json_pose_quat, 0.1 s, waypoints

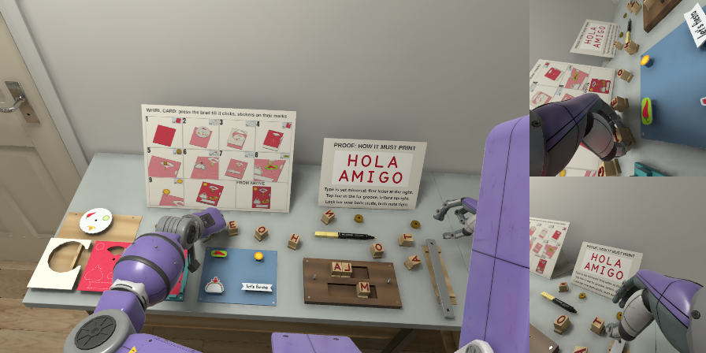R 544 -211 130, 6 49 -87, 98 14 14, 36, tips 15 21 125, 24 72 125, 6 72 125, -10 41 66. L 544 403 30, 34 28 -90, -64 76 0, 22, tips 15 -29 124, 24 -66 125, 6 -66 125, -10 -40 66. Base. Camera -17 260 894, 67 -1 -74, 4 -100 5
{"right": {"position": [0.544, -0.211, 0.130], "rotation": [0.139, -0.622, -0.741, -0.211], "gripper": 0.036, "thumb": [0.015, 0.021, 0.125], "index": [0.024, 0.072, 0.125], "middle": [0.006, 0.072, 0.125], "ring": [-0.010, 0.041, 0.066]}, "left": {"position": [0.544, 0.403, 0.030], "rotation": [0.211, -0.335, 0.915, 0.075], "gripper": 0.022, "thumb": [0.015, -0.029, 0.124], "index": [0.024, -0.066, 0.125], "middle": [0.006, -0.066, 0.125], "ring": [-0.010, -0.040, 0.066]}, "base": [0.000, 0.000, 0.000]}

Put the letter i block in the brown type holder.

{"right": {"position": [0.544, -0.210, 0.130], "rotation": [0.139, -0.618, -0.745, -0.209], "thumb": [0.015, 0.020, 0.125]}, "left": {"position": [0.544, 0.403, 0.050], "rotation": [0.209, -0.334, 0.916, 0.074], "gripper": 0.006, "thumb": [0.017, -0.049, 0.117], "index": [0.022, -0.056, 0.122], "middle": [0.006, -0.056, 0.121], "ring": [-0.010, -0.040, 0.060]}, "base": [0.000, 0.001, 0.000]}
